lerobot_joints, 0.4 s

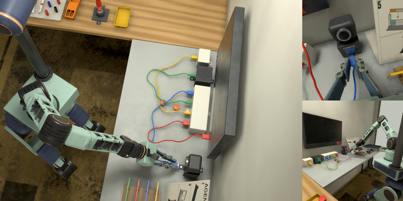R joints 25 45 37 116 3 -20 144, 653 130 65, 69 32 -65, 42 -91 0, 16. Torso joints 311. Base. Camera 735 -241 1721, -18 32 -93, 83 56 3
{"j1.pos": 25.4, "j2.pos": 45.2, "j3.pos": 37.3, "j4.pos": 116.4, "j5.pos": 3.1, "j6.pos": -20.2, "j7.pos": 144.2, "grip.pos": 11, "t1.pos": 310.7, "forward.pos": 0.0, "left.pos": 0.0, "turn_left.pos": 0.0}

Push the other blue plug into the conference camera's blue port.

{"j1.pos": 23.7, "j2.pos": 46.9, "j3.pos": 36.6, "j4.pos": 113.7, "j5.pos": 3.4, "j6.pos": -19.4, "j7.pos": 143.5, "grip.pos": 0, "t1.pos": 310.7, "forward.pos": 0.0, "left.pos": 0.0, "turn_left.pos": 0.0}
